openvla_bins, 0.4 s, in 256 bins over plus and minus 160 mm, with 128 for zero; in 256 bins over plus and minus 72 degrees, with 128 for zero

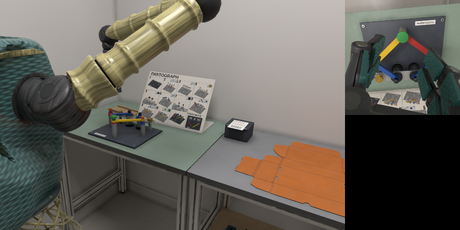R -278 -126 1208, -2 94 35, -62 -28 73, 60. Base. Camera 563, 3 -94 -34

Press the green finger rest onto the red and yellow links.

done
